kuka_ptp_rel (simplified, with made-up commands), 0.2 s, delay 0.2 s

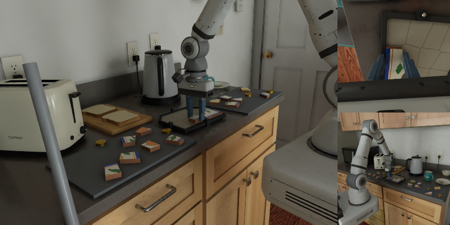R joints -13 23 123 0 34 91, 477 100 38, 0 0 -100, 98 22 0, 34. Torso joints 538. Base. Camera -167 722 351, 75 -59 -32, -63 -78 -4

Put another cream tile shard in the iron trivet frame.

PTP_REL {A1 -0.08, A2 0.15, A3 0.24, A4 0.00, A5 -0.40, A6 0.08}
GRIP(28.4)
